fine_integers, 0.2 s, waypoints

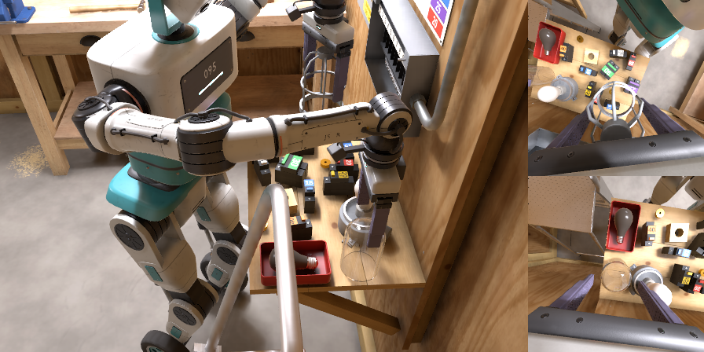R 568 -101 154, 0 0 -100, -49 87 0, 102. L 350 170 252, 0 0 -100, -85 53 0, 106. Base. Camera 699 -778 902, -35 64 -69, 89 46 -2
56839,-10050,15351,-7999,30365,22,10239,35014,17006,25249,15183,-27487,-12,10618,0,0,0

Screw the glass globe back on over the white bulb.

56957,-10060,8830,-7987,30368,17,10239,35092,16908,25279,15374,-27370,14,9430,-17,2,2
